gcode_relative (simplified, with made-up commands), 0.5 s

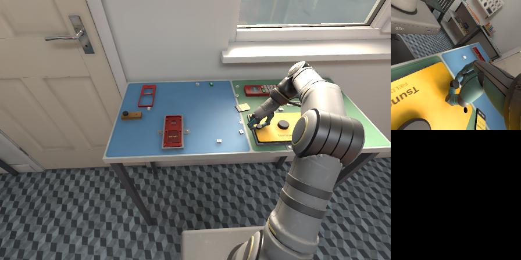R 469 -94 821, 1 0 -100, -26 97 -1, 12, tips 14 22 91, 15 57 92, 6 36 62. Base. Head -3 48. Camera 19 154 1326, 67 -4 -74, -5 -100 0

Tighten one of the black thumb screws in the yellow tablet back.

G91 G1 X-0.4 Y0.3 Z0.2 A0.0 B0.3 C2.9 S12.2
